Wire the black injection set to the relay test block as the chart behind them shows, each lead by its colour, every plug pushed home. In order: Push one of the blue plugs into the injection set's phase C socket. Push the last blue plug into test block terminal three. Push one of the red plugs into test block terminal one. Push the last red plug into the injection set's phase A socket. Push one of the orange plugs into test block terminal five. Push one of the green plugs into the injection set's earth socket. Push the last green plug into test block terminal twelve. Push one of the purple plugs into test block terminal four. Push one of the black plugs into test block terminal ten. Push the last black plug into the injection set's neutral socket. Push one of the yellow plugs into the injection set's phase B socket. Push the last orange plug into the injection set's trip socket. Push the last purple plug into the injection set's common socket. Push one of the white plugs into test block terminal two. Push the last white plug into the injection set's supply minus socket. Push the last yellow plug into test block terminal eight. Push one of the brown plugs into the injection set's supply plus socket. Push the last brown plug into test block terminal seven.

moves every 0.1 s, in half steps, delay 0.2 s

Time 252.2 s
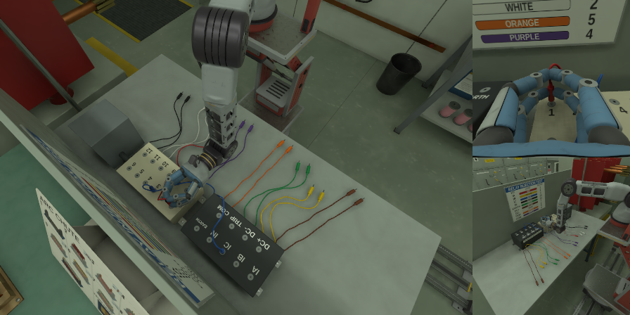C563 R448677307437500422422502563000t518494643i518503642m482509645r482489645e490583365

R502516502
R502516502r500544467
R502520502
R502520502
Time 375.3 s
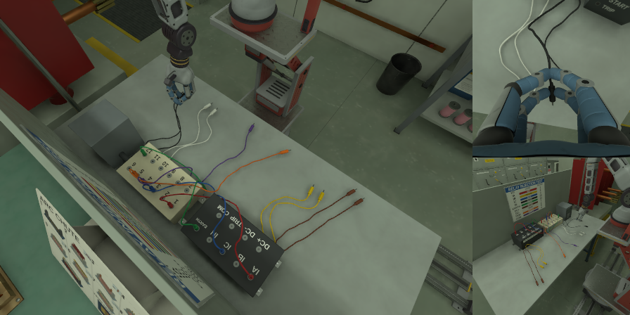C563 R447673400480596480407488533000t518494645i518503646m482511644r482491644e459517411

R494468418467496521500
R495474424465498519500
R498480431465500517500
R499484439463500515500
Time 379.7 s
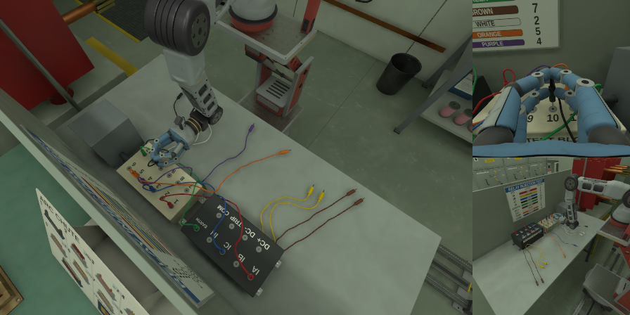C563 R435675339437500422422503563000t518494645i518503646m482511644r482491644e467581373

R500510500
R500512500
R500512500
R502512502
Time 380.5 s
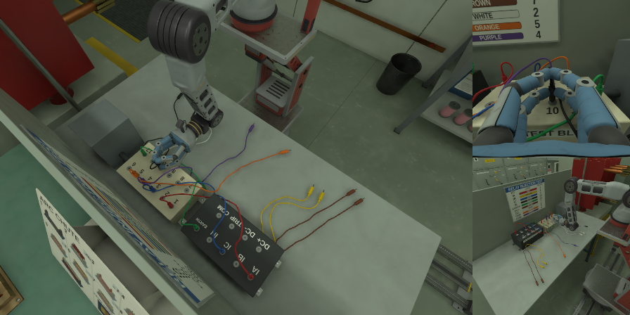C563 R435679339437500422422503563000t518494645i518503646m482511644r482491644e467586372

R502520502
R502520502
hold
hold
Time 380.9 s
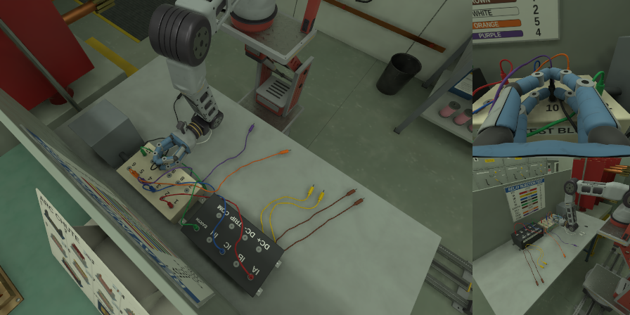C563 R435680339437499422422503563000t518494645i518503646m482511644r482491644e467588372

R502510502t500531478i500457463m500459470r500541469
R502506502t500519488i500471479m500471483r500528483
R500504502t500495498i500501496m500497497r500502497
Rt500479501i500522501m500515502r500483502
R502502502t500480502i500527502m500518502r500481502
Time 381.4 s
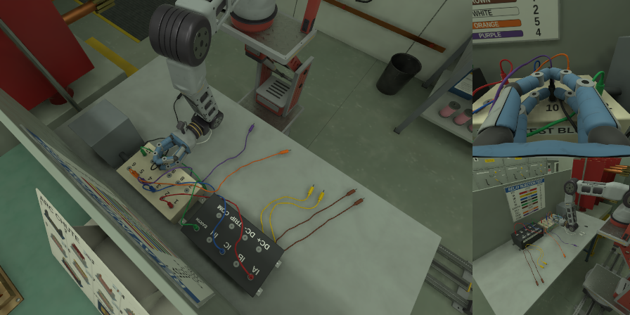C563 R435680339437499422422503563000t518494645i518503645m482512645r482490645e467587372

R505498507500500500500t500485502m500519502r500481502
R517494521i500510501m500514501r500492501
R529494537502498500500i500502500r500499500
R541486554512494500500
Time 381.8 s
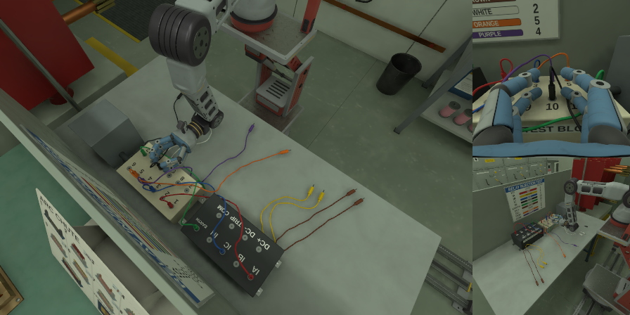C563 R436680340437500422422503563038t518473646i518528647m482528646r482471646e468587372

R545476565523492497500m500498500
R539470566531492496500m500495500
R530470559535492495500m500494500
R518472553537492493500
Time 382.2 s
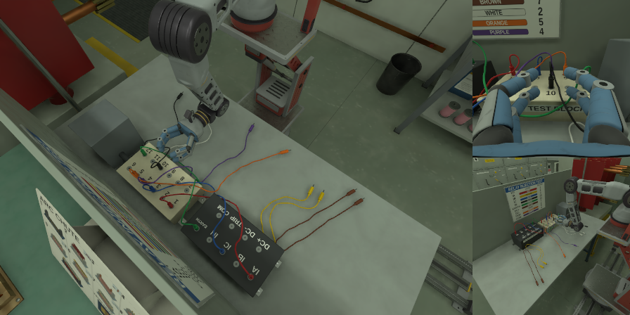C563 R444677352441510420420497559040t518473646i518528647m482533647r482472646e468580373

R513472550539494494500
R507474550538494491500
R503478549538494489500
R490482539538494487500
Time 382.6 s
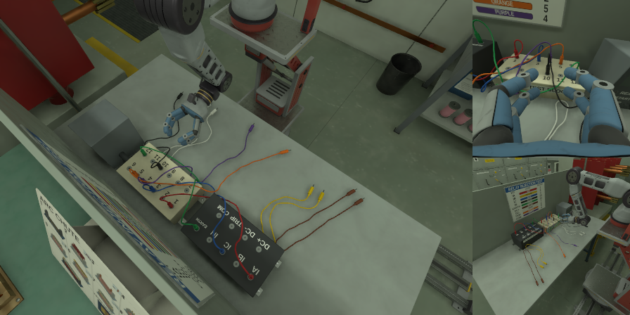C563 R448672364445533423416485553040t518473646i518528647m482528647r482472646e464562378

R480482527536496487500
R472484526535496485500
R471488532537498483500
R472490542537500483500
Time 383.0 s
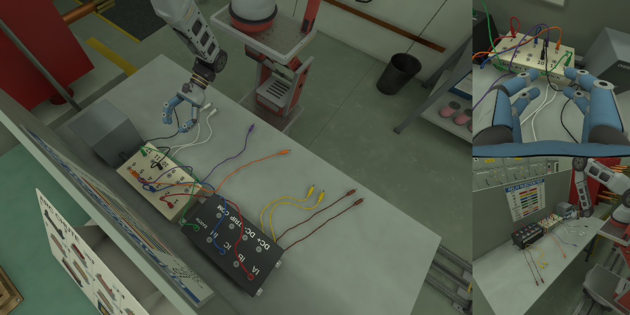C563 R446669371452557433413479545040t518473646i518528647m482528647r482472646e459541390

R477494549537500483500
R481498562537502483500
R485502573537504481500
R490508581535504479500
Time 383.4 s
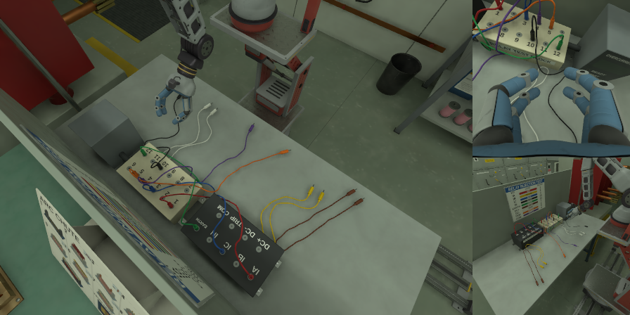C563 R441668381460577450410478539040t518473646i518528647m482528647r482472646e458524404

R493514588533504479500
R498520595532506476500
R500526597530506474500
R489534589528508474500
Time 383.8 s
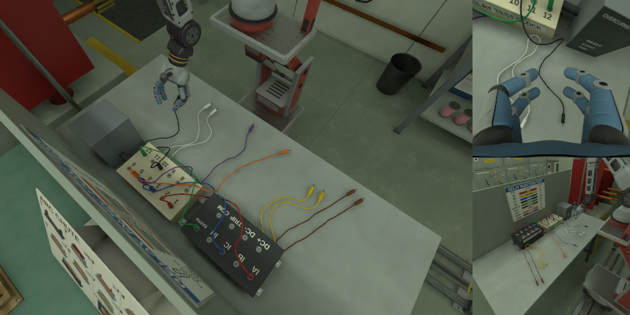C563 R439670399471591472409482536040t518473646i518528647m482528647r482472646e454518415

R476544579526508472500
R471560575524510471500
R471570571520510471500
R478572551513508480500
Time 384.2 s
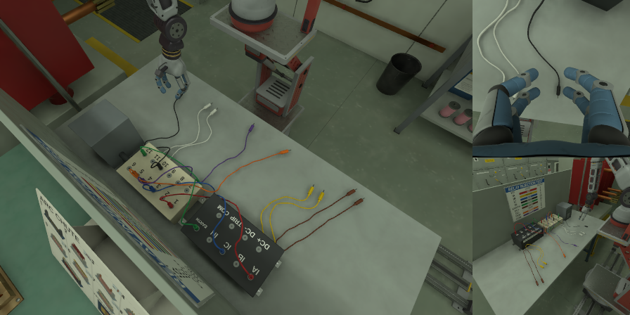C563 R437676416486598489408491538040t518473646i518528647m482528647r482472646e446520422

R485562532507506491500
R494546515
R497532506
R500516500500502502500
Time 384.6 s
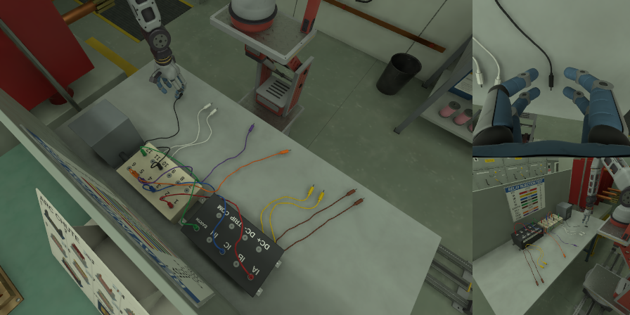C563 R433692428501600500410500543040t518473646i518528647m482528647r482472646e431535427

R500508500
hold
hold
hold
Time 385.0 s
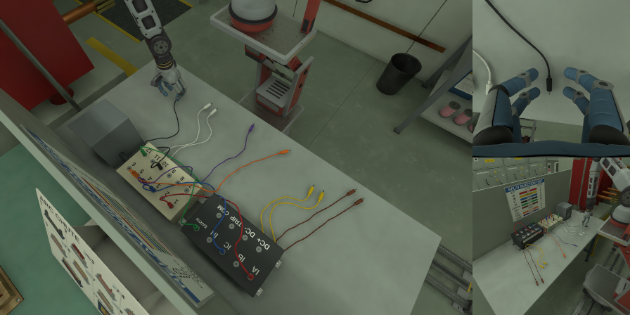C563 R433695428500600500410500544040t518473646i518528647m482528647r482472646e429538426

R506508499500502500500t500501500i500498500m500498500r500501500
R510516497500504500500t500504500i500495500m500495500r500505500
R508524497i500495500m500495500
R502526498t500504500i500495500m500495500r500505500
R500526500t500504500i500495500m500495500r500505500
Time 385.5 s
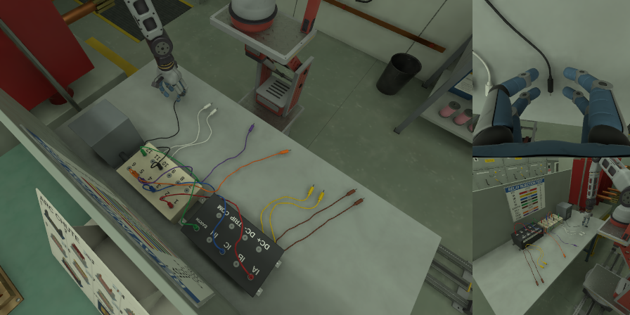C563 R434697428500600500411500546034t518475646i518525647m482525647r482474646e428541424

R502524502t500501500i500498500m500498500r500501500
R500522500t500509497i500486495m500486495r500514495
R498522500t500501500i500499500m500499500r500501500
R498520500t500503500i500495499m500494499r500505499
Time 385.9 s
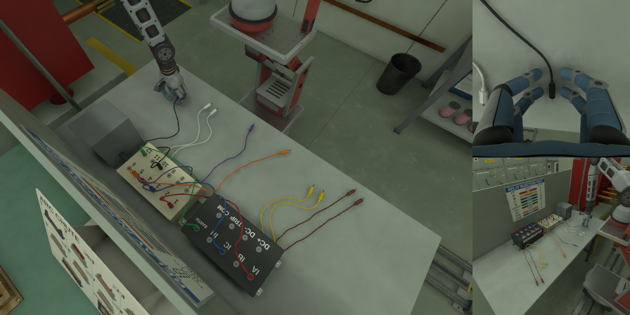C563 R434702428500600500411500546026t518479646i518521647m482521647r482479646e427545423

R498522500t500508498i500487496m500487496r500512496
Rt500511496i500483493m500483493r500516493
R498522500t500510497i500487494m500486494r500514495
Rt500504500i500496499m500490498r500510498
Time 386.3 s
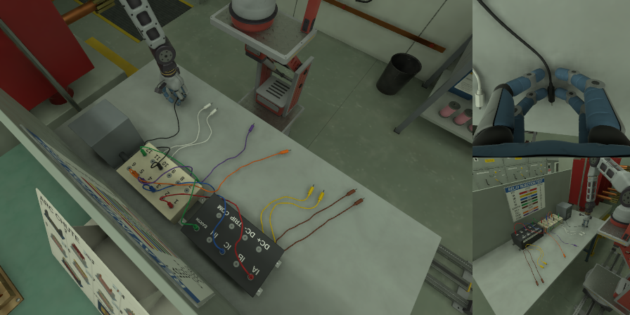C563 R435704428500600499411500545007t518486643i518508643m482511643r482487643e426547423

Rt500497503i500505503m500499502r500502502
Rt500492504i500512505m500506504r500495504
Ri500510504
Rt500494503i500507503m500504503r500497503
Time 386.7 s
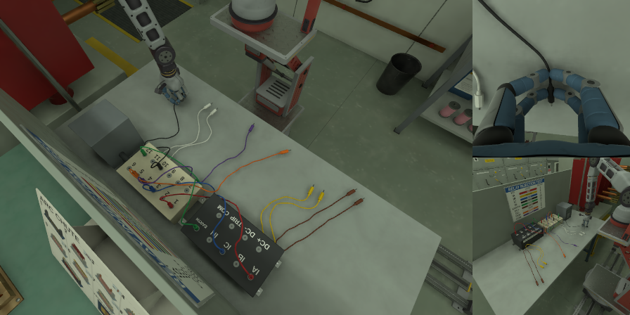C563 R434704428500600500411500545001t518490643i518507643m482511643r482487643e426547423

Rt500503500i500493498m500490498r500510498
Rt500515494i500477488m500474488r500526488
Rt500526485i500464474m500461474r500540474
Rt500526484i500465473m500459472r500542472
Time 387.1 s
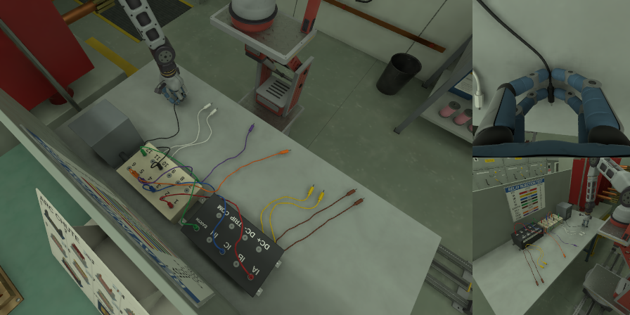C563 R434704428500600500411500545000t518490643i518506643m482511643r482487643e426547423

R500512500
R502500498
R505482493498498500500
R511462483498494500500m500459470
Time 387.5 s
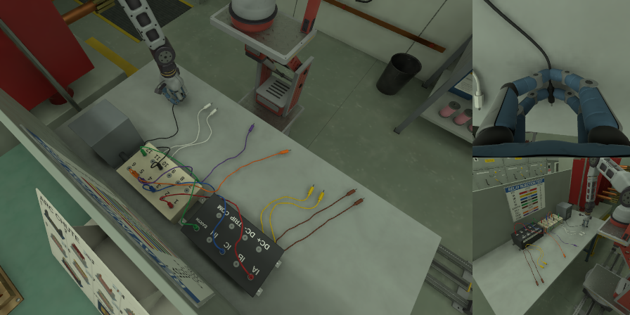C563 R434704428500600500411500546000t518494642i518503642m482510643r482489643e426547423

R519440466500488502500i500466473r500542470
R532428448500482502500t500524485m500459469
R540426433497478504500
R543432427493476509500
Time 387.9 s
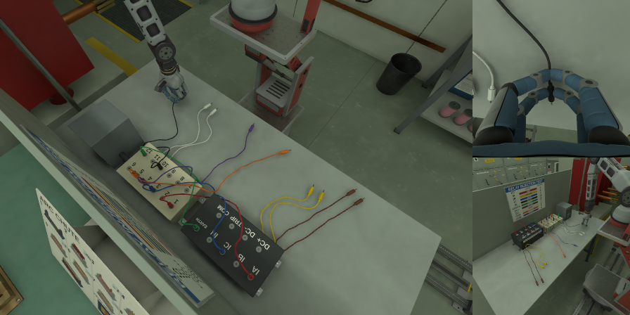C563 R437695423499600500408500540000t518494642i518504642m482510644r482489644e435536419

R546442422490478513500
R546446418488478512500i500465472
R547450414486478512500
R547452414484478512500
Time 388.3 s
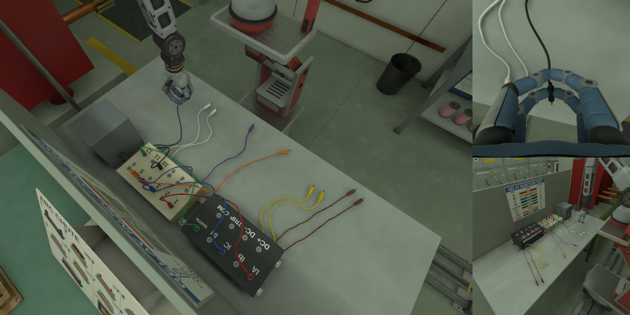C563 R446681407493600494403495525000t518494642i518504642m482509644r482489644e453523410

R547458412482480510500
R545460412480482509500
R546462410478484509500
R544462409478484509500
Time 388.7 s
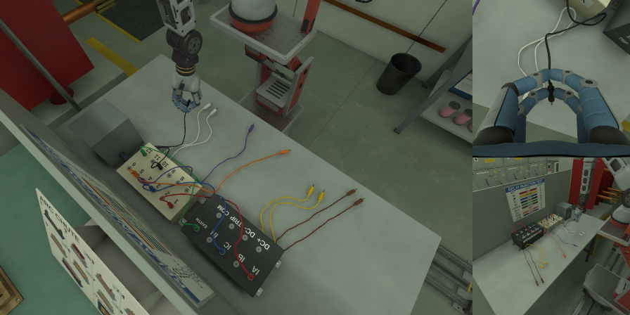C563 R456672389487597482401489511000t518494642i518504642m482509644r482489644e470515404

R542466407476486509500
R542468407475488508500
R542470407475488506500
R540470405473490506500
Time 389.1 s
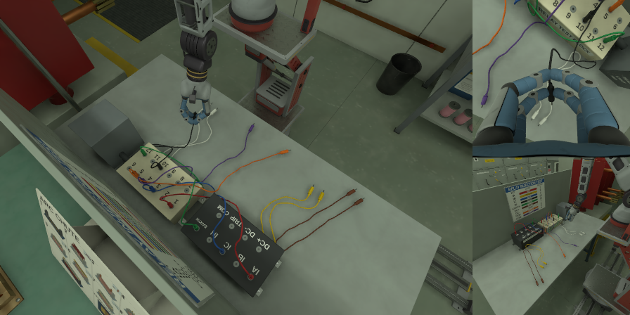C563 R465664370483592465402483503000t518494642i518504642m482509644r482489644e482512401

R536472404471492504500
R536476404471494504500
R535478402469494502500
R535478402467496501500
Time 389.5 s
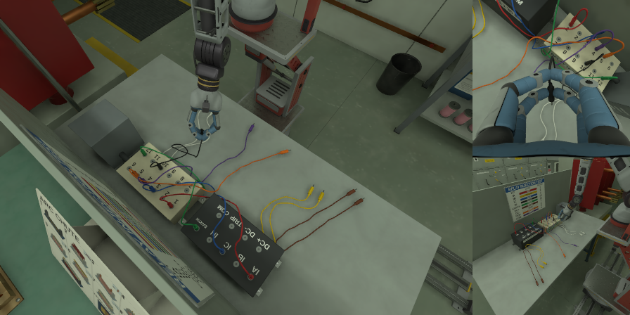C563 R473658349482583447402479500000t518494642i518504642m482509644r482489644e491513397

R529480401465498501500
R527484401465500503500
R524488403465506507500
R524490408466512511500
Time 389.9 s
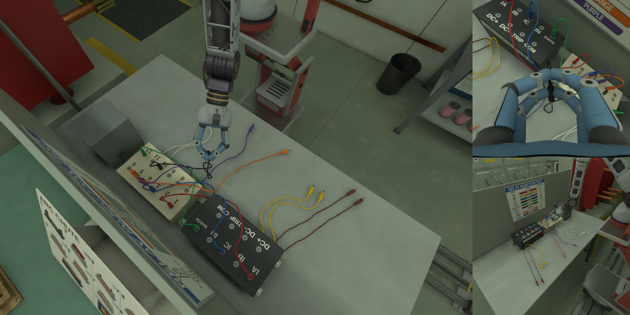C563 R480653328483569429402478503000t518494642i518504642m482509644r482489644e496519390

R518494416468516513500m500458469
R514496421468516511500
R511500427466518509500r500543469
R506504432467520505500
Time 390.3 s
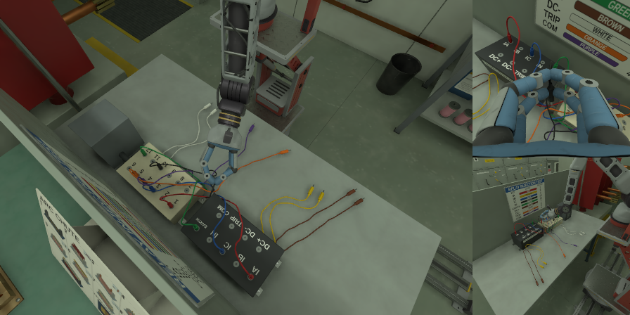C563 R484651309472549417405474517000t518494642i518504642m482509644r482489644e505529381

R503508436467522503500
R499510441467522501500
R498514445468522499500t500525484
R493516450468522497500
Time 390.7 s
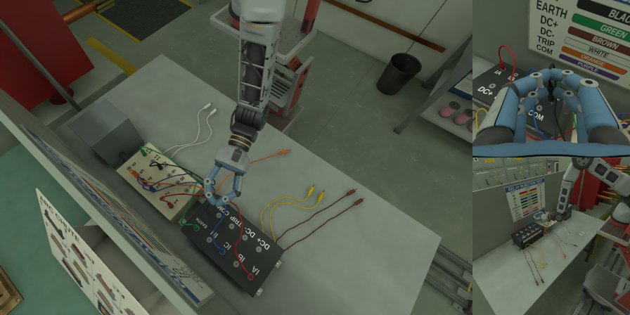C563 R485651296460530413409476533000t518494642i518504642m482509644r482488645e511540374

R495522455468522495500
R490526460468522495500
R490528468472518496500
R491528476479516495500
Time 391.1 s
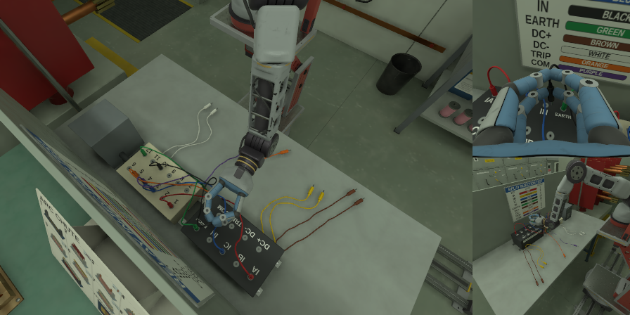C563 R484654285447512416415487552000t518494643i518504642m482509644r482488645e516556368

R494526485486510496500
R496526489492506499500
R495520495
R496512497500500500500
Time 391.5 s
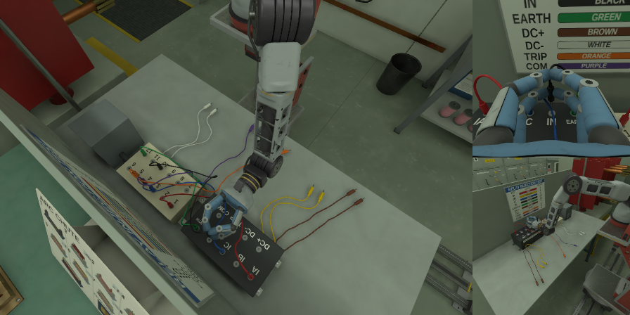C563 R482659280438501422422499562000t518494643i518504642m482509644r482488645e519570364

R498506500
hold
hold
hold
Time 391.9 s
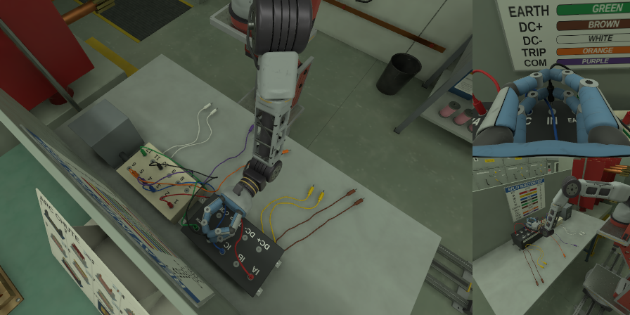C563 R481662279437500422422500563000t518494643i518504642m482509644r482488645e519574364

hold
R500506502
R498510502498500498500
R497512504
R498510502498500498500
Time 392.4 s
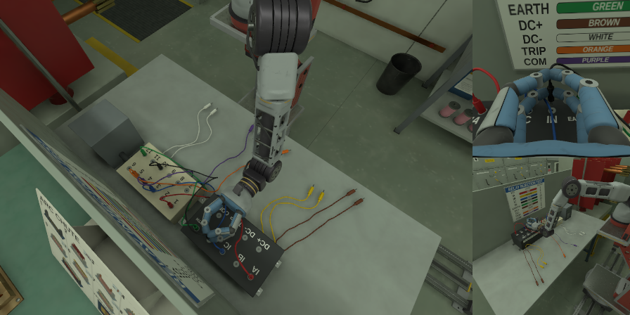C563 R481663280437500422422500563000t518494643i518504642m482509644r482488645e519575364

R500512502
R500512500
R500512500
R500512500r500544468
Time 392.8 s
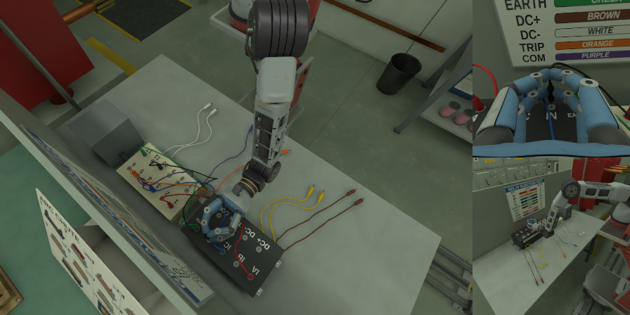C563 R481665280437500422422502563000t518494643i518504642m482509644r482488645e519577363

R500512500
R500512500
R500514500i500464472
R500516500
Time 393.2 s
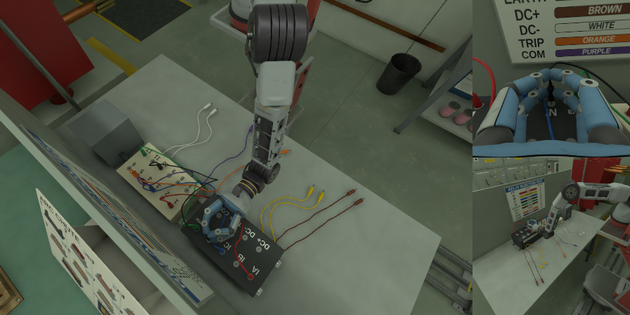C563 R481668280437500422422502563000t518494643i518504642m482509644r482488645e519579363

R500518502
R500516502
R500518502
R500522502
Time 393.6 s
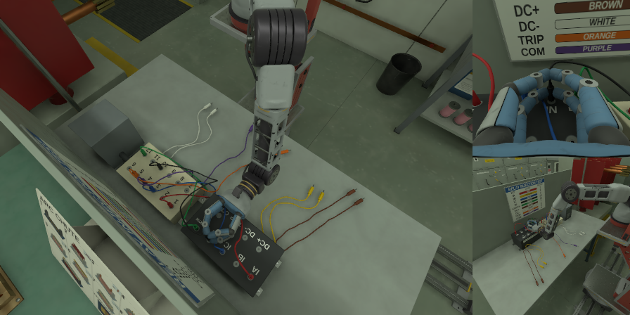C563 R481669280437499422422502563000t518494643i518504642m482509644r482488645e519581363

R502524502
hold
hold
Rm500458468
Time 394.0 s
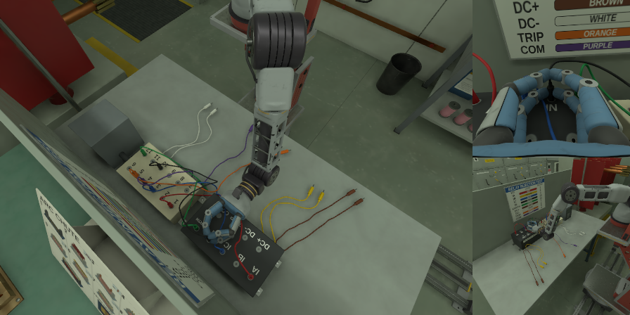C563 R481671280437499422422502563000t518494643i518504642m482509644r482489645e519583363

R499514504t500523486i500467476m500461472r500541471
R500510502t500508495i500485491m500479488r500523487
R500508502t500488502i500512502m500506500r500496499
R502504500t500479503i500524504m500518502r500484501
R502502502t500478504i500527505m500520502r500482502
R504496503t500488502i500517503r500482502
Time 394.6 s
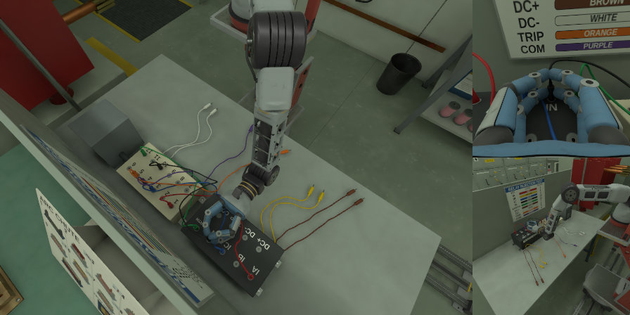C563 R481671280437500422422502563012t518484644i518512644m482514645r482485644e519583363

R508496511i500506501m500506501r500487502
R521494525500496500500m500501500r500491501
R534490541502490498500m500499500
R547484553507482495500r500498500
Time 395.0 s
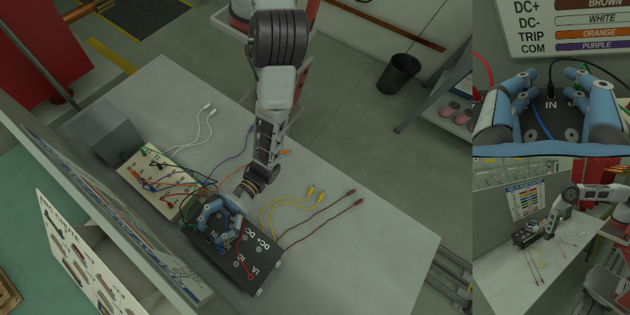C563 R482670281438500422422502562041t518472646i518528647m482529647r482468647e519582363

R550478556513478492500t500501500r500503500
R545476549518474488500r500506499
R541476538520474485500r500506499
R536478532523474483500
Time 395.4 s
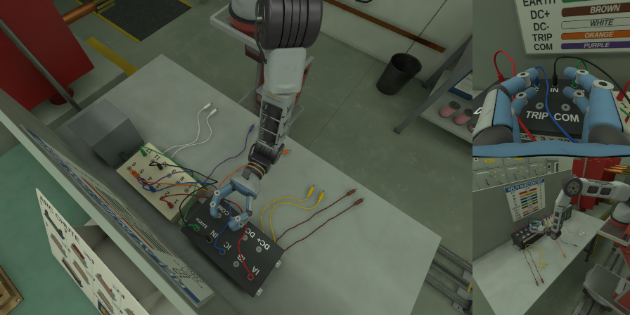C563 R493666293451510413413502549040t518472646i518528647m482528646r482468647e523567365

R536480528523476481500r500502500
R535482525525478479500
R535484523526480477500
R533486521526482477500
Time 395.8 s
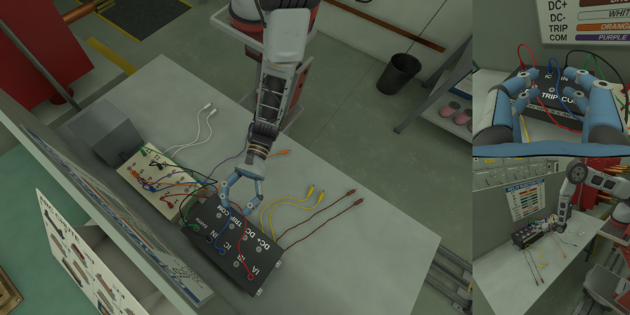C563 R501663299469530410406507535040t518473646i518528647m482528646r482472646e520550370

R534490517524484475500
R534490515524486475500
R534492515526486475500
R536494515526488474500
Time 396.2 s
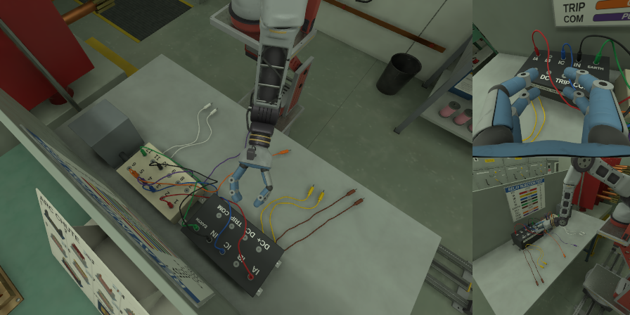C563 R508661303484547413405516527040t518473646i518528647m482528646r482472646e518540374

R536496513528492474500
R542498514529494478500
R548500515533498483500
R554504516534502487500
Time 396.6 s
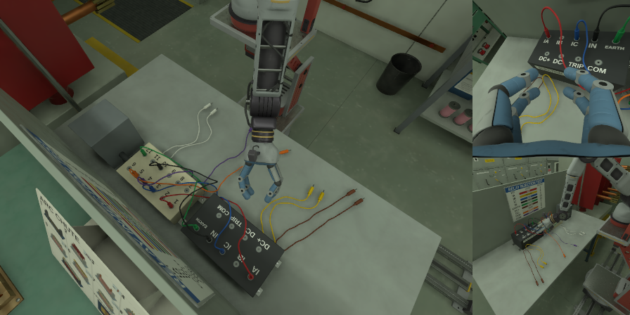C563 R516660307499564424407528525040t518473646i518528647m482528646r482472646e516530380

R557506514536504489500
R561510513538504489500
R563516513538504491500
R565522514537504495500
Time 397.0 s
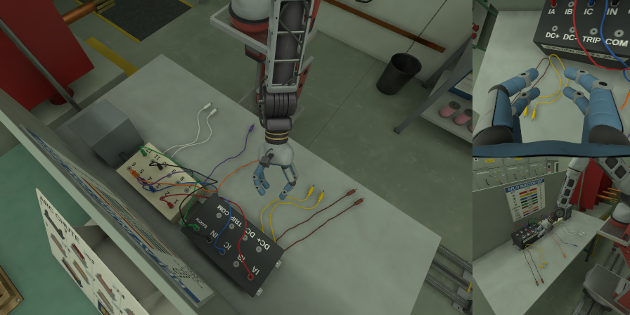C563 R529662311505583444411529535040t518473646i518528647m482528646r482472646e522524385

R569528514539504498500
R573534513539504498500
R575540513538506502500
R575552513538506504500
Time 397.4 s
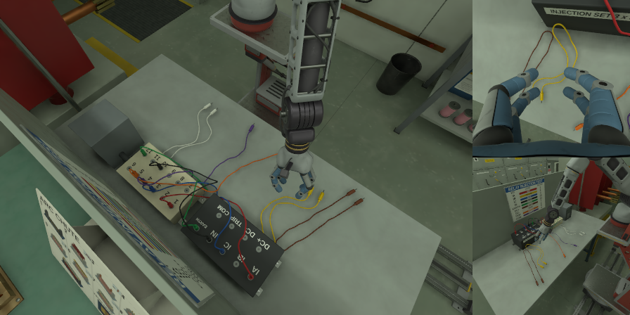C563 R541667314506594465412522543040t518473646i518528647m482528646r482472646e527526384

R573564513536506505500
R569576510534506505500
R559578509527504506500
R540572506
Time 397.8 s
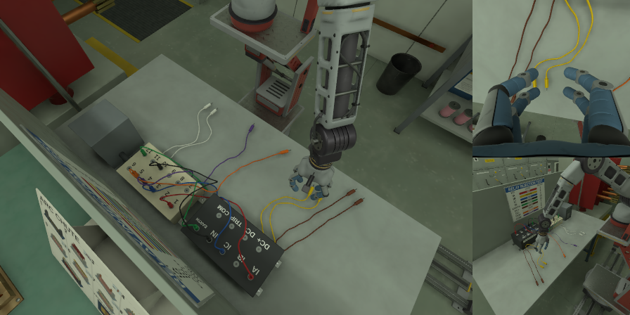C563 R558681318502600493414505552040t518473646i518528647m482528646r482472646e541543377

R521556505504498501500
R510540503
R504524501
hold
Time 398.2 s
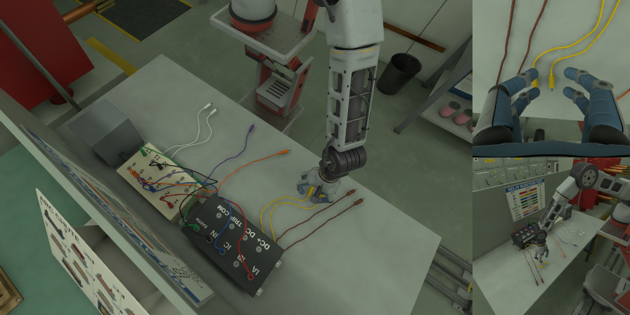C563 R564694319500600500414499551040t518473646i518528647m482528646r482472646e546555373

R500502498
hold
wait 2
R498510500t500503500i500496500m500497500r500503500
R498518500t500505500i500494500m500495500r500505500
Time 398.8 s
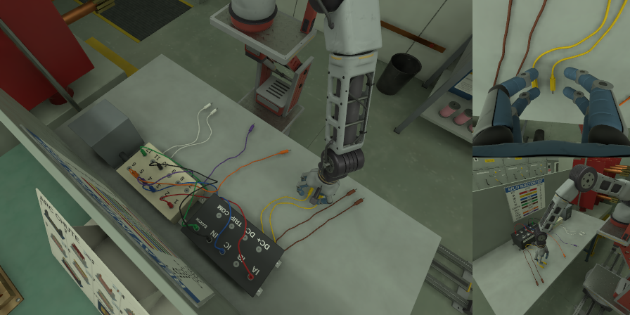C563 R564695319500600500414500551040t518473646i518528647m482528646r482472646e546556373

R498524500
R500526500500502500500t500505500i500494500m500495500r500505500
R500526500t500504500m500495500r500504500
R500526500t500503499i500495498m500496499r500504499
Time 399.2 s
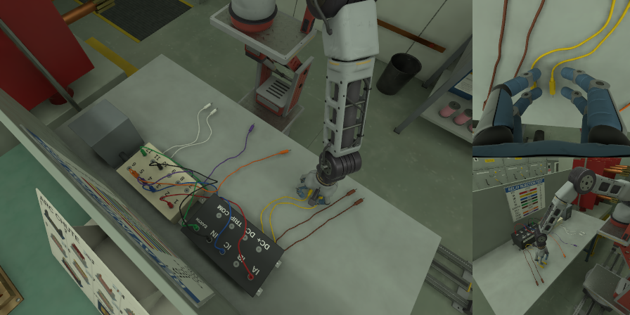C563 R564699319500600500414500552028t518478646i518522647m482523646r482477646e546560372

R500522500t500512496i500481493m500482494r500518494
R500520500t500500501i500499500m500499500r500502500
R500520500t500505499i500492498m500492498r500508498
R500520500t500494502i500510503m500508503r500492503
